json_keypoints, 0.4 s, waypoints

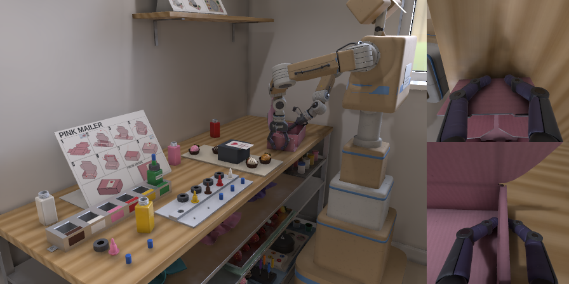R 477 -124 23, 74 13 -66, 18 -98 1, 4, tips 0 -6 145, 0 15 146. L 388 174 22, 2 -11 -99, 98 19 0, 23, tips 0 20 146, 0 -20 146. Base. Camera -286 1677 578, 56 -77 -31, -81 -58 -1
{"right": {"points": [388.9, -139.8, 102.7, 475.1, -111.9, 23.1, 479.5, -135.3, 23.3], "thumb": [0.0, -5.7, 145.0], "index": [0.0, 14.7, 146.0]}, "left": {"points": [385.5, 187.5, 141.6, 409.1, 178.2, 22.3, 366.5, 169.8, 22.5], "thumb": [0.0, 20.2, 145.9], "index": [0.0, -19.8, 146.0]}, "base": [0.0, 0.0, 0.000]}

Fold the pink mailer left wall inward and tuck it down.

{"right": {"points": [387.1, -138.6, 97.8, 474.3, -111.9, 19.1, 478.0, -131.5, 19.2], "thumb": [0.0, 4.1, 140.4], "index": [0.0, -4.2, 138.0]}, "left": {"points": [375.9, 182.6, 160.8, 413.2, 169.3, 45.3, 368.2, 170.5, 39.5], "thumb": [0.0, 20.9, 146.2], "index": [0.0, -20.3, 147.0]}, "base": [0.2, -0.5, 0.000]}
